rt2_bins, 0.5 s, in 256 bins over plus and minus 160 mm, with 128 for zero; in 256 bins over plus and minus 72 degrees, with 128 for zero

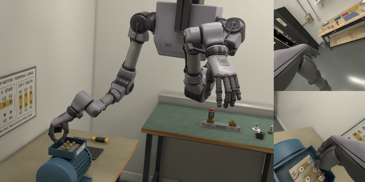R 410 -444 228, 0 0 -100, 52 -85 0, 14, tips 15 32 125, 22 61 125, 5 61 125, -11 40 66, -27 37 60. L 565 263 599, 0 0 -100, -80 -61 0, 96, tips 15 12 123, 26 -105 124, 5 -106 125, -16 -106 122, -40 -102 103. Base. Camera 1638 436 883, -89 -37 -26, -40 91 7

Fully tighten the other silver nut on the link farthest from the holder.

0 132 146 128 128 128 165 218 128 128 128 128 128 128 128 128 128 128 128 128 128 128 128 128 128 128 128 128 128 0 128 128 128 128 128 128 128 128 128 128 128 128 128 128 128 128 128 128
